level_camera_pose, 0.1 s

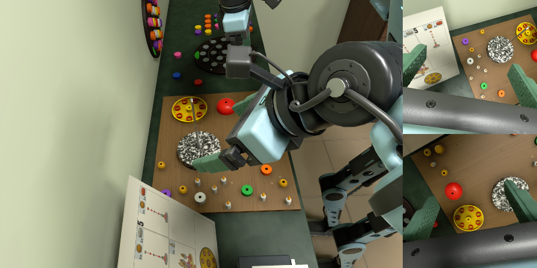R 71 418 600, 17 99 -3, -20 0 -98, 88. L 5 324 267, -59 73 36, 52 0 86, 110. Base. Camera 1535, -6 77 64, 100 8 0
R518605400517599497480500402088 L501581317441573536552500586110 B500500500

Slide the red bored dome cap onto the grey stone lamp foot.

R515615406526596491468500405088
